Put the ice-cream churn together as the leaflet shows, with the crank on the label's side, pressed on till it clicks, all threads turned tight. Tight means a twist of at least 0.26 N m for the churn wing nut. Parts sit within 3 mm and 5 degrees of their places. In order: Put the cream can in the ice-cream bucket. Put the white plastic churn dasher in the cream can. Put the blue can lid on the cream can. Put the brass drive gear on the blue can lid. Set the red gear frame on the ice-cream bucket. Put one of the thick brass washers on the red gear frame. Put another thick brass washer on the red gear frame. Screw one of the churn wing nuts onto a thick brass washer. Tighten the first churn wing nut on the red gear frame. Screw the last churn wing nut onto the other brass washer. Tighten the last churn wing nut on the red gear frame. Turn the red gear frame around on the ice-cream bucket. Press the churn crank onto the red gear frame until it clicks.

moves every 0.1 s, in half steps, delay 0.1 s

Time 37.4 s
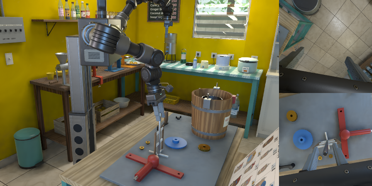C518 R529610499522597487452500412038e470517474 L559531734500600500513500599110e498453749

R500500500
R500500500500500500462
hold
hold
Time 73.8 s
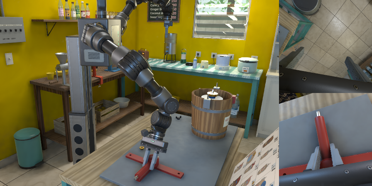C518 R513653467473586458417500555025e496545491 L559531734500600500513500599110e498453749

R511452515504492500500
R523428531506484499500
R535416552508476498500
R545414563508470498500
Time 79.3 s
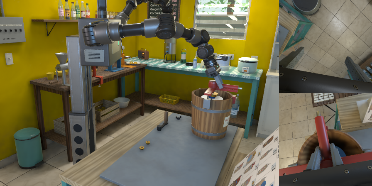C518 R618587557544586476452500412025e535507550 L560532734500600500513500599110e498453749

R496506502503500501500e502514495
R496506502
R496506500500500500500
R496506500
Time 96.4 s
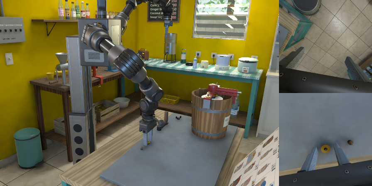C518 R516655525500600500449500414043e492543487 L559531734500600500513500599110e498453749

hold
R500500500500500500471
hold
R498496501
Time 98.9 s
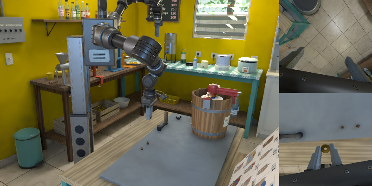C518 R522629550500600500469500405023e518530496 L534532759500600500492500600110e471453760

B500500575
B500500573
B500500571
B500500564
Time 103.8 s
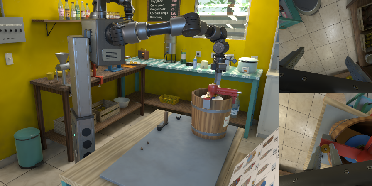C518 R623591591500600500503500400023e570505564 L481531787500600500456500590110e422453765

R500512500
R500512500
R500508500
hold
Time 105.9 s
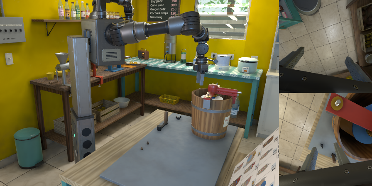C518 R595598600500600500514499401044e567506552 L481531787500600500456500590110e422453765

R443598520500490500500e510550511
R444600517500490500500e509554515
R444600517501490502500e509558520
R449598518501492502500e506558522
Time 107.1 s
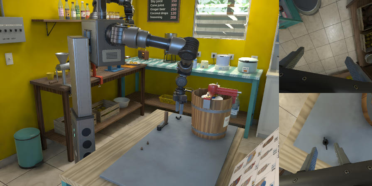C518 R571646608500600499529499404044e569535563 L481531787500600500456500590110e422454765

R500506500
hold
hold
R500520500
R500538500502500499500
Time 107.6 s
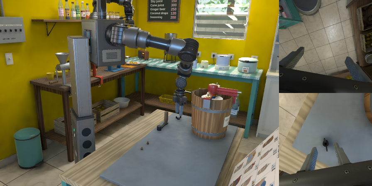C518 R571648608500600500529500404044e569537563 L481531787500600500456500590110e422454765

R499540498
R500530500e496516511
R500520500
R498512501
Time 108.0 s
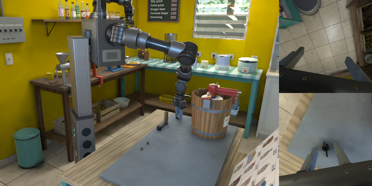C518 R571655608500600500529500404044e568541565 L481531787500600500456500590110e422453765

hold
hold
R499500498500500500460
R501500497500500500460
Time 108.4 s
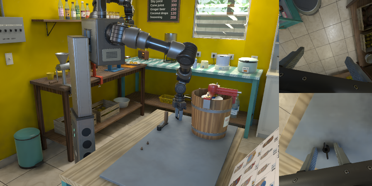C518 R571657609500600500529500404044e568542566 L481532787500600500456500590110e422453765

R500500500500500500460
R500500500
hold
R500500500500500500467
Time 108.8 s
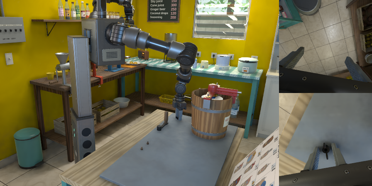C518 R571657608500600500529500404026e568542566 L481531787500600500456500590110e422453765

hold
hold
R500494500
R501472497
R505444496
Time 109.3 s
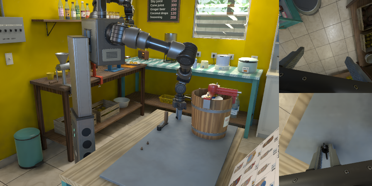C518 R571656608500600500529500404018e568542565 L481531787500600500456500590110e422453765

R512418488
R516402482
R520394477e501422460
R524392476
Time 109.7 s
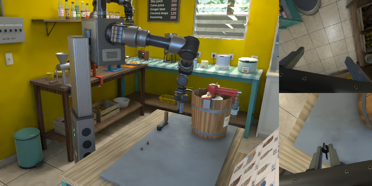C518 R573641606500600501529500404018e569532559 L481531787500600500456500590110e422453765

R527392474
R531394477
R540396477
R549400477e488438479
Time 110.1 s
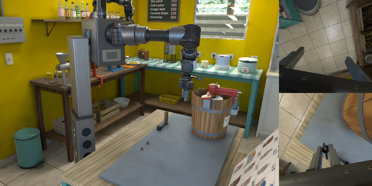C518 R579619601500600501529501404018e567517550 L481531787500600500456500590110e422454765

R561408476e490444487
R571416478e492450497
R583426479
R593434481
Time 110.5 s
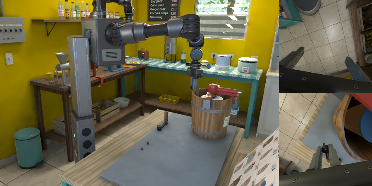C518 R591599596500600501529501404018e565505547 L481531787500600500456500590110e422453765

R592446483
R590456484
R580466487
R570472489
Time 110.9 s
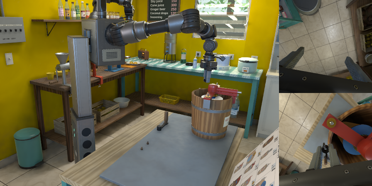C518 R609587593499600501529501404018e566499553 L481531787500600500456500590110e422453765

R557486491
R543498493
R524510495
R510516498
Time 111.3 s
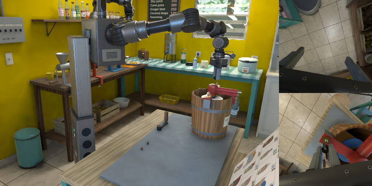C518 R622584591500600501529501404018e569499563 L481531787500600500456500590110e422453765

R499514498
hold
hold
hold
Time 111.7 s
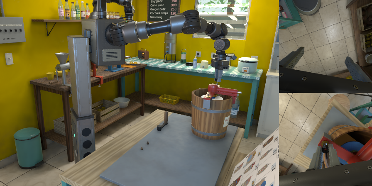C518 R623586590500600500529500404018e569501564 L481531787500600500456500590110e422453765

hold
R501502502
R501506502
R500510500497500499500
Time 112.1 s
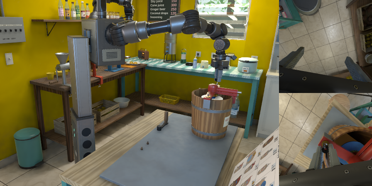C518 R623586590500600500529500404018e569501564 L481531787500600500456500590110e422453765

R500512500
R500512500
R500512500
R500512500
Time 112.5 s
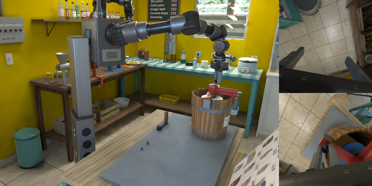C518 R623589591500600499529499404018e570503565 L481531787500600500456500590110e422453765

R500512500
R500510500
R498510501
R500500500
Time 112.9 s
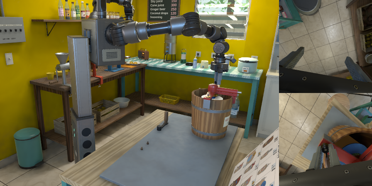C518 R623591590500600499529499404018e570504565 L481531787500600500456500590110e422453765

hold
hold
hold
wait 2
R500500500500548500500
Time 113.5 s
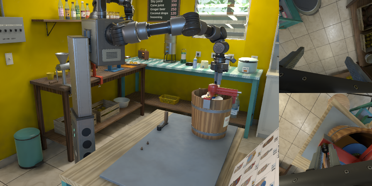C518 R623591590501600499529499404018e570504564 L481531787500600500456500590110e422453765

R500500500502596499500
R500500500502620499500e502512499
R500500500500622500500
R498500501502620499500e502504499
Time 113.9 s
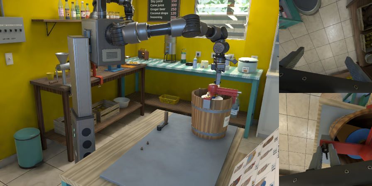C518 R623591590500600499475499403018e570506564 L481531787500600500456500590110e422454765

R498500501502620499500e501502497
R498502501500622500500e500500500
R498502501500614500522e498494501
R498502501502572499500
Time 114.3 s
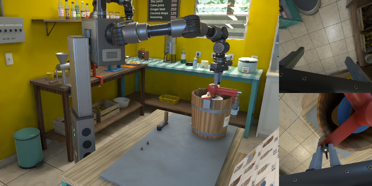C518 R623591590500600499410499457018e570507564 L481531787500600500456500590110e422453765

R498500501500528500500
hold
R500500500500500500500
hold
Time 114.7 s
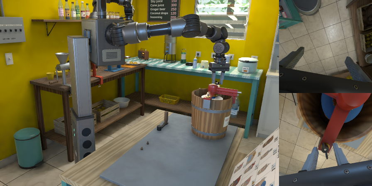C518 R623591590499600499401499488040e570506565 L481531787500600500456500590110e422453765

R498498496500498500500
R492488479500488500500
R484478461500476500500
R476482458500470500500
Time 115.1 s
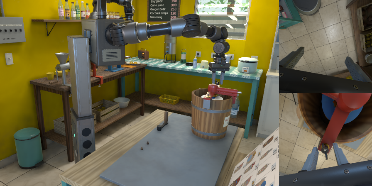C518 R622589588499600500402499483040e569504560 L481532787500600500456500590110e422453765

R472494469500470500500
R470500488500470500500
R466500503500470500500
R470500521500470500500
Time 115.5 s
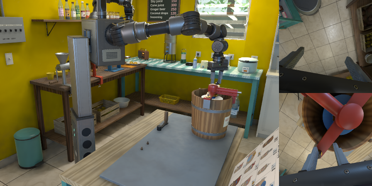C518 R617588583500600500407500464040e567502553 L481531786500600500456500590110e422453765

R477500531500470500500
R488500536501470502500
R504498536501470502500
R520500528500470500500
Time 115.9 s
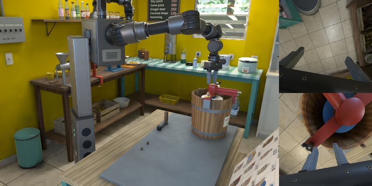C518 R612588589500600500418500442040e567501554 L481531786500600500456500590110e422453765

R534502515500470500500
R542502500500470500500
R546500485500470500500
R542500471499470498500
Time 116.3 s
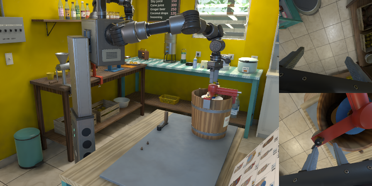C518 R618588591499600500431499428039e568501560 L481531787500600500456500590110e422453765

R535500461499470498500
R520502458500470500500
R504502461500470500500
R486500467499470498500
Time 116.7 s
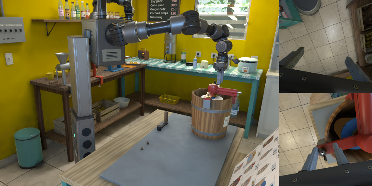C518 R625588585499600500448499414040e569502563 L481532787500600500456500590110e421453765

R473500475499470498500
R463500491500470500500
R461498505500470500500
R466498518500470500500
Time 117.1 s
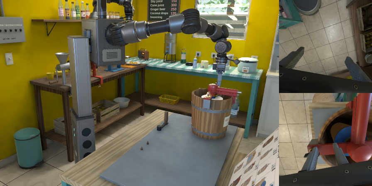C518 R621589580500600500468500405040e567500556 L481531787500600500456500590110e422454765

R478498528500470500500
R496500535501470502500
R513500536501470502500e512508534
R530500530500470500500e516518543
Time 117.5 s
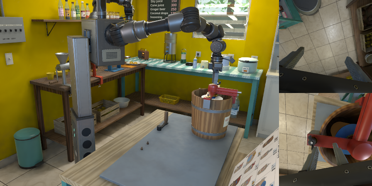C518 R617588584501600500489500401039e566498555 L481531786500600500456500590110e422453765

R543500522500470500500
R548502508500470500500
R550502499500470500500
R544500486499470498500e509518542
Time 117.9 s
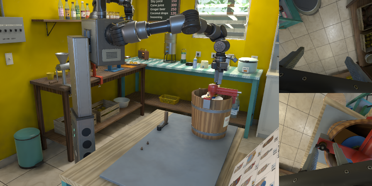C518 R624589589500600500512500401040e569501565 L481531787500600500456500590110e422453765

R533500476499470498500e506518522
R512500468499470498500e501510493
R496502462500470500500e496502469
R479502466500470500500
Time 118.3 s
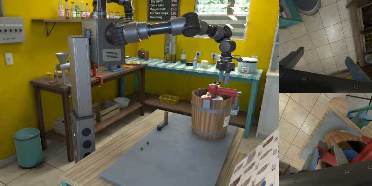C518 R630589585500600499533499406040e571504571 L481532787500600500456500590110e421453765

R468500475500470500500
R464500490500470500500
R467500505500472500500
R480498509500482500500
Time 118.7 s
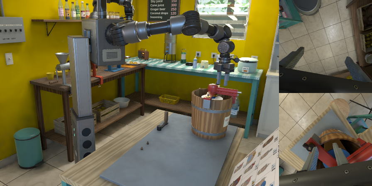C518 R625589580500600500553500415040e569502560 L481531787500600500456500590110e422453765

R492498506
hold
hold
hold
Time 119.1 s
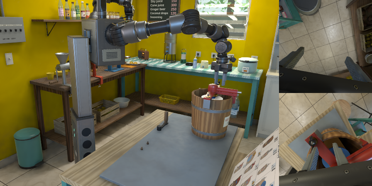C518 R623589581501600500559499420039e568501558 L481531787500600500456500590110e422453765

R490500516500502500500
R485500529500504500500
R496500539500506500500
R515500542501506502500
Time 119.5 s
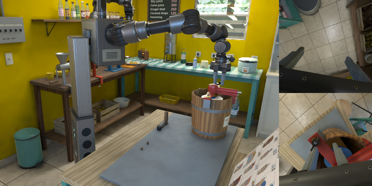C518 R622589584501600500558499419039e568501559 L481531786500600500456500590110e422453765

R533500533501506502500
R546500523500506500500
R544500499499506498500
R534500479499506498500
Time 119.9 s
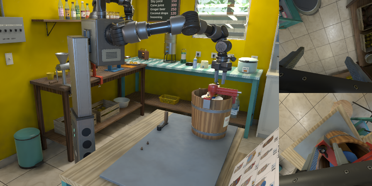C518 R627589590500600500555500416040e570503570 L481531787500600500456500590110e421453765

R515500462502506499500
R496500453502506499500
R476500454500506500500
R461500465
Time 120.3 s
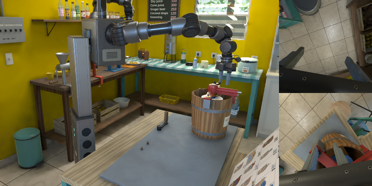C518 R631589585500600500551500414040e571505571 L481532787500600500456500590110e421453765

R453500485500504500500
R453498504500506500500
R465498523500506500500
R482498537500504500500
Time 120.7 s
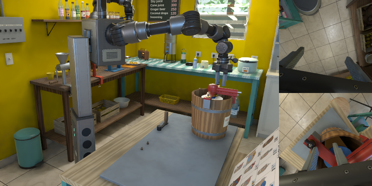C518 R623589581500600500548500412040e568502557 L481531786500600500456500590110e422453765

R504500542500504500500
R521500539500504500482
R516500530501506502500
R507500523500512500500
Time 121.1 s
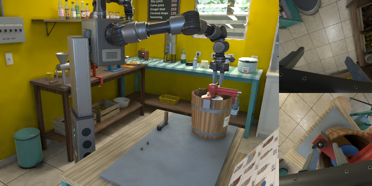C518 R622589587501600499545499411040e569502561 L481531786500600500456500590110e422453765

R499508512500548500500
R499514503502586499500
R499512498502604499500
R498512496500602500500e502512499
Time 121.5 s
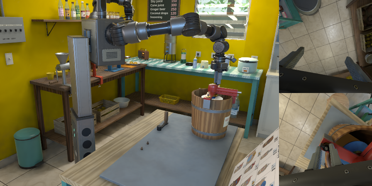C518 R623590591501600500514500401021e570505564 L481531787500600500456500590110e422453765

R496512497501592502500e502504504
R497512499501578502500
R496512500501560502500
R496512500501548502497e502502504
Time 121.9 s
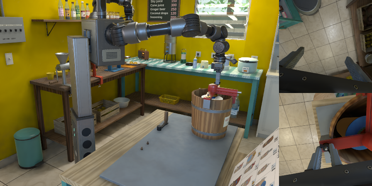C518 R623590591501600499451500413022e570506564 L481532787500600500456500590110e422454765

R496510500501536502508e502500504
R496510500499528503500
R496510502499518503500
hold
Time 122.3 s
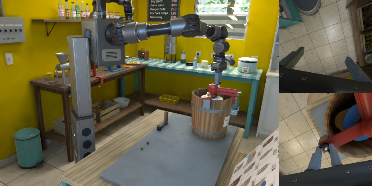C518 R623590590501600499429500430022e570506564 L481531787500600500456500590110e422453765

hold
hold
hold
R496508502501504502513
hold
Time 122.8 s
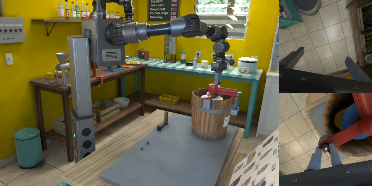C518 R623590590501600499428500430022e570506564 L481531787500600500456500590110e422453765

hold
hold
R499498498
R499492498
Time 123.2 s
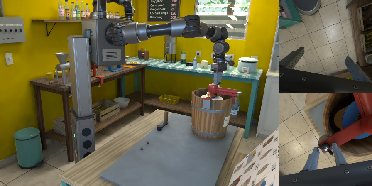C518 R623591591500600500427500431035e570506564 L481531787500600500456500590110e421453765

R500462500
R503430501e492450506
R501412502e488432512
R498414501e487434515
